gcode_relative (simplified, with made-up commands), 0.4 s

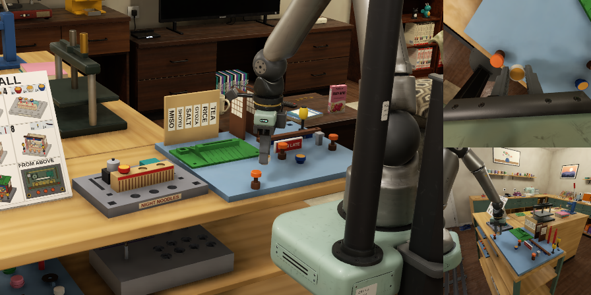R 407 26 85, 0 0 -100, 75 -66 0, 26. Base. Camera -898 950 701, 80 -49 -35, -51 -86 4

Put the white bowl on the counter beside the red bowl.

G91 G1 X58.6 Y79.9 Z15.3 A0.0 B0.0 C0.0 S0.0
